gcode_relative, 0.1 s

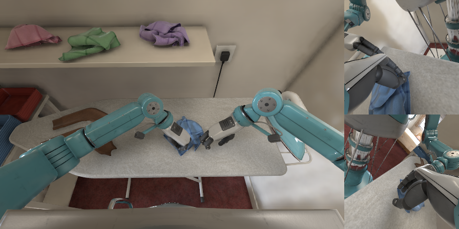R 341 -151 952, 0 0 -100, -16 99 0, 31, tips 15 24 124, 21 70 125, 4 70 125. L 353 -25 899, 0 0 -100, 37 93 0, 0, tips 15 -47 122, 17 -53 123, 6 -45 63. Base. Head 0 54. Camera 110 0 1456, 58 0 -81, 0 -100 0

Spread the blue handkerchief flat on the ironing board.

T1 G91 G1 X0.0 Y0.0 Z0.0 A0.0 B0.0 C0.0 S31.7
T2 G91 G1 X-2.3 Y5.7 Z6.8
